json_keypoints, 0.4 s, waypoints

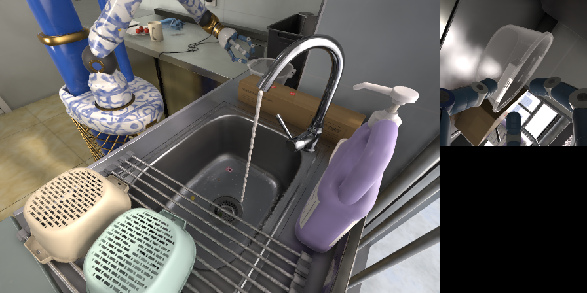R 409 463 894, 89 8 -44, 44 3 90, 42, tips 0 -29 146, 25 14 146, -25 15 146. Base. Camera 870 -339 1234, -43 57 -70, 79 61 2
{"arm": {"points": [301.7, 453.0, 946.7, 395.5, 462.3, 866.2, 422.6, 464.0, 921.6], "thumb": [0.0, -28.9, 146.3], "index": [25.0, 14.3, 146.4], "middle": [-24.9, 14.7, 146.5]}, "base": [0.0, 0.0, 0.000]}

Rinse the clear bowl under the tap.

{"arm": {"points": [313.8, 454.1, 901.3, 425.2, 464.3, 847.9, 437.1, 465.1, 909.2], "thumb": [0.0, -29.4, 146.9], "index": [25.8, 15.0, 146.8], "middle": [-25.2, 15.0, 146.4]}, "base": [0.0, 0.1, 0.001]}
